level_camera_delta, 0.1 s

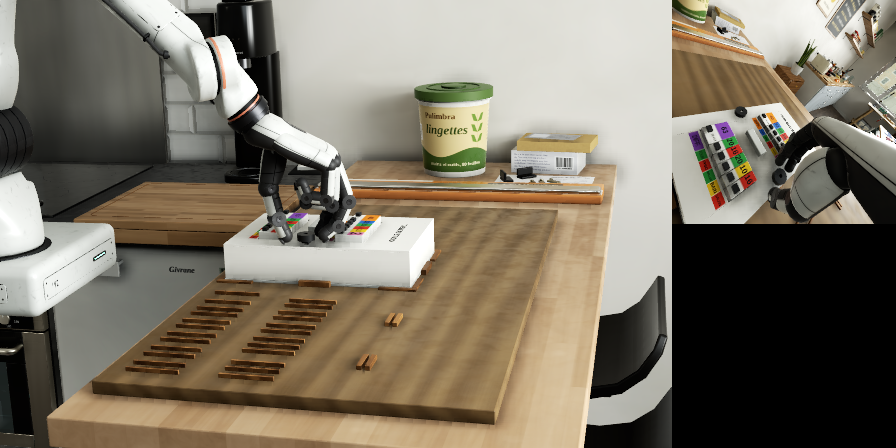R -66 441 1673, -1 100 0, 97 1 23, 37, tips 21 37 177, 33 95 178, 8 96 178, -14 57 94, -31 56 85. Base. Camera 544, -1 25 97, 100 4 0

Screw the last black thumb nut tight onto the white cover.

R501500499501466501499t500500500i500501500m500500500r500500500l500500500 B500500500
